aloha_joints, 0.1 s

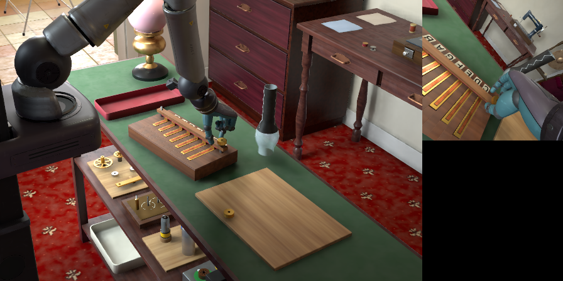R joints 10 55 10 112 -12 -22 -10, 536 33 84, 0 -1 -100, 96 26 0, 15, tips 14 26 124, 15 68 125, 7 43 67, -10 42 59, -22 41 53. Torso joints 814. Base. Camera -311 -1161 940, 49 71 -51, 83 -56 2
[0.182, 0.964, 0.177, 1.949, -0.213, -0.380, -0.173, 0.16, 0.014, 0.026, 0.124, 0.015, 0.068, 0.125, 0.007, 0.043, 0.067, -0.010, 0.042, 0.059, -0.022, 0.041, 0.053, 0.814, 0.000, 0.000, 0.000]

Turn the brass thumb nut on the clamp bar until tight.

[0.275, 0.978, 0.247, 1.939, -0.356, -0.349, -0.190, 0.17, 0.015, 0.024, 0.124, 0.015, 0.068, 0.125, 0.007, 0.043, 0.071, -0.010, 0.041, 0.063, -0.021, 0.040, 0.057, 0.814, 0.000, 0.000, 0.000]
